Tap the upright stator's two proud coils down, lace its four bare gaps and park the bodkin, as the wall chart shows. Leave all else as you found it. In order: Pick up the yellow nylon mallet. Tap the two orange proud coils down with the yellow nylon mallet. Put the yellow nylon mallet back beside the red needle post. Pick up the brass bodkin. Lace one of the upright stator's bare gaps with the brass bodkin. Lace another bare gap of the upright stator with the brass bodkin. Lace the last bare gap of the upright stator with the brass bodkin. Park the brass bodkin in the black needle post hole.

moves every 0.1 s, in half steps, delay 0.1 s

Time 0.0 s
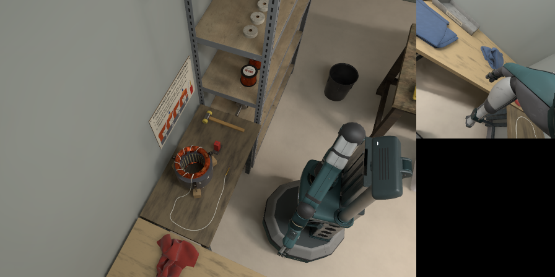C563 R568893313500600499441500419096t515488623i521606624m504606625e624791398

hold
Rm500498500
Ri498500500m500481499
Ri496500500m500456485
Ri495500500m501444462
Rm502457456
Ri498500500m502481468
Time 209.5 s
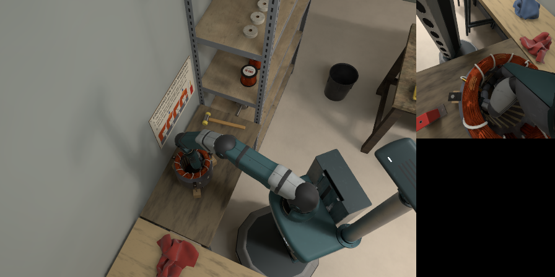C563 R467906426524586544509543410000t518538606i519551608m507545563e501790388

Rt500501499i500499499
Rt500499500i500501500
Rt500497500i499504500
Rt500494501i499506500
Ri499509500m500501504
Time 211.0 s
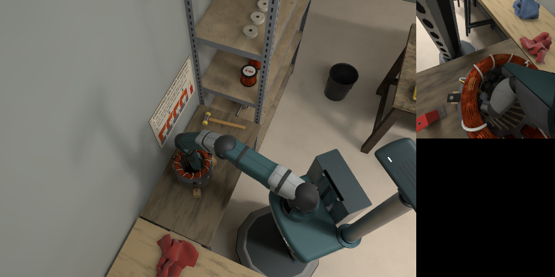C563 R467906425525586544509543410004t518533606i518561608m506544574e501791388

R480498498
R473498496501502497500
R471502495
R477510495499502498500
R487514494499500498500
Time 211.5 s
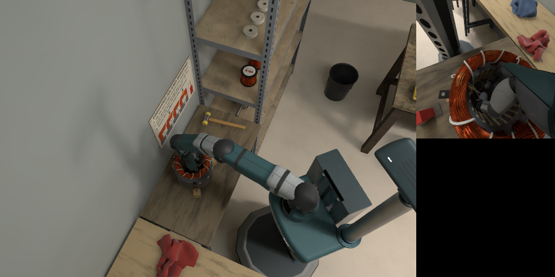C563 R461906424526586544509543410004t518533606i518561608m506544574e499795386

R494510496499500498500
R497504499
hold
hold
hold
R502504499501506496500
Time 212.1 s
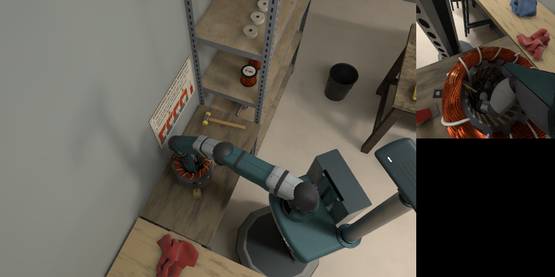C563 R460908423527586544510543410004t518533606i518561608m506544574e499800385

R503506497500512494500
R506504498502514493500
R506500500503516497500
R511502501505516496500
R513500502506516498500
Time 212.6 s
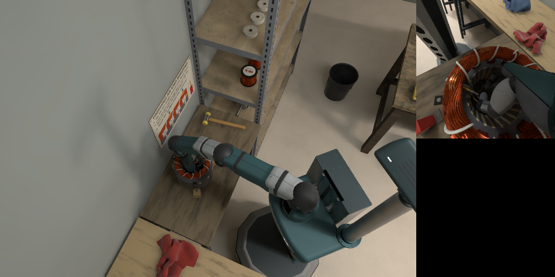C563 R461908423536584542501544410004t518533606i518561608m506544574e499803385

R516500503505518496500
R516500505505518496500
R518502503506516498500
R515500501506514498500
R509498501504510499500
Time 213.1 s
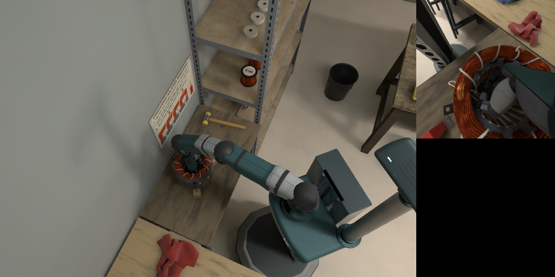C563 R466909424544581540489548413004t518533606i518561608m506544574e500801387

hold
hold
hold
R495500497498492501500
R489500497496486501500
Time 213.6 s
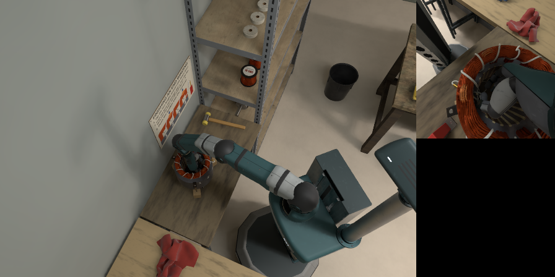C563 R466909424545580539487549414004t518533606i518561608m506544574e500800388

R484500497494484502500
R482500497494484502500
R484500497494482502500
R484498497495484504500
R491498499497490503500
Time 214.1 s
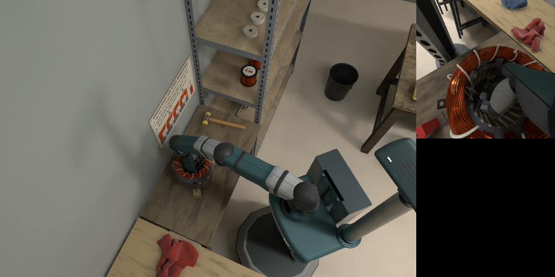C563 R462909423538583541499545411004t518533606i518561608m506544574e499803386

hold
R500500500500500500500
hold
R503500501
R513500508500510494500
R526500515498520488500
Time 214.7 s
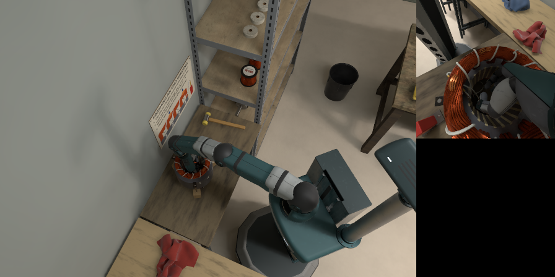C563 R462908423536583542501544410004t518533606i518561608m506544574e499803386

R533502512499526485500
R532502502499524485500
R520500496501516489500
Rt500499501
hold
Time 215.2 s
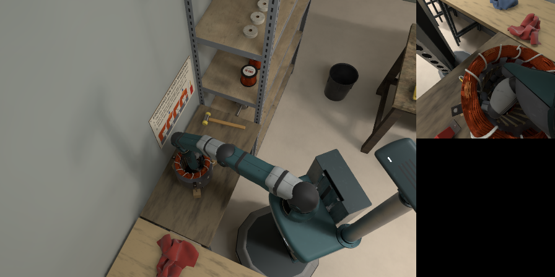C563 R469908425552579533490545411004t518534605i518561608m506544574e502809388

hold
R488474495t500494503i499503500
R474444490502500499500
R474420492504504499500t500496500
R488414495508514498500i500501500
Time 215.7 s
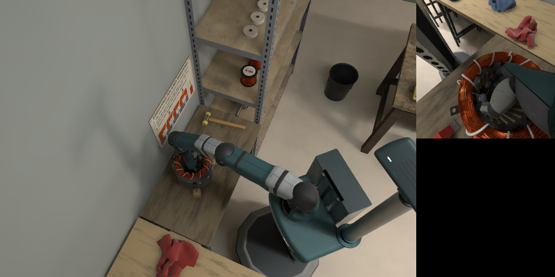C563 R465901423552578534490546412010t517529608i518564608m506544574e500805387

R499416503520540496500t500501499
R504422505532566494500
R504440507534578495500t500501500
R506458504533580498500
R506472500534582500500
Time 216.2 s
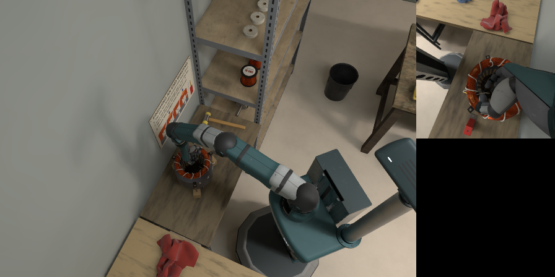C563 R466882423568570522455563437010t518529607i518564608m506544574e501783387

R506476500532584502500
R508480499529586505500
R510482499527586506500
R515486499526586508500
R519492500523586512500
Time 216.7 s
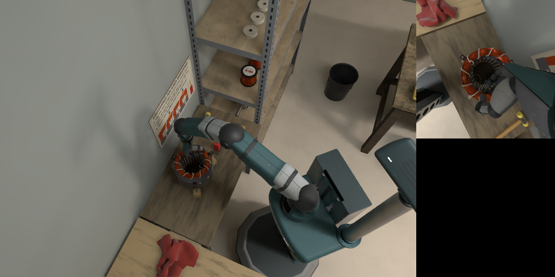C563 R467877421569571486429570502010t518529607i518564608m506544574e506767388

R528496501522588516500
R538502500521590520500
R552508500520590523500
R563512500517592528500
R568518501516590530500
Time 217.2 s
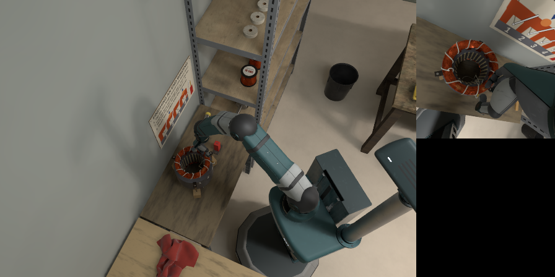C563 R476878421531585458447552567010t518529607i518564608m506544574e516751387

R567524499512586530500
R559530500507580529500
R546536500502576527500
R530546501496568520500
R515558501490560516500
